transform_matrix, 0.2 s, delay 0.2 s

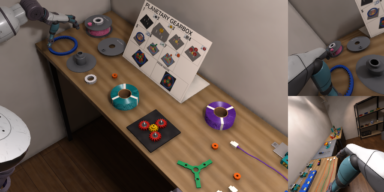R 647 -412 273, 77 14 -62, 16 -99 -2, 119, tips 21 -14 152, 30 130 154, 6 130 155. L 512 842 73, 3 0 -100, -87 -50 -3, 119, tips 22 36 138, 30 -151 139, 6 -152 140. Base. Camera 318 -625 1143, 27 63 -72, 92 -39 0
right matrix: 0.616 0.164 0.771 0.647 0.088 -0.986 0.139 -0.412 0.783 -0.018 -0.622 0.273; gripper: 0.119; thumb: 0.021 -0.014 0.152; index: 0.030 0.130 0.154; middle: 0.006 0.130 0.155
left matrix: 0.497 -0.867 0.031 0.512 -0.867 -0.498 -0.001 0.842 0.016 -0.026 -1.000 0.073; gripper: 0.119; thumb: 0.022 0.036 0.138; index: 0.030 -0.151 0.139; middle: 0.006 -0.152 0.140
base: 0.000 0.000 0.000

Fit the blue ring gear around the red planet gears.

right matrix: 0.615 0.163 0.771 0.647 0.088 -0.986 0.139 -0.412 0.783 -0.018 -0.621 0.274
left matrix: 0.638 -0.770 0.021 0.504 -0.770 -0.638 0.012 0.864 0.004 -0.024 -1.000 0.022
